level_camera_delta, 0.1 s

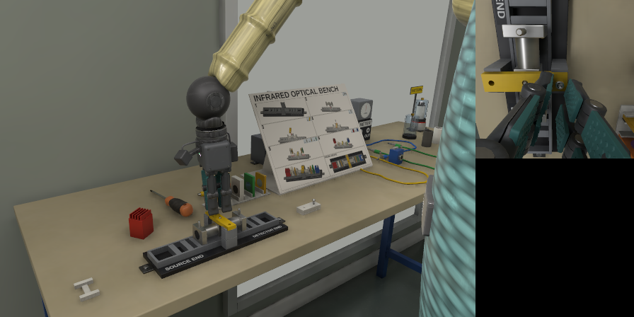R -43 354 752, 7 100 3, -32 0 95, 16. Camera 433, 0 32 95, 100 0 0

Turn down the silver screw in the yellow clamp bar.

R496499506500446500501
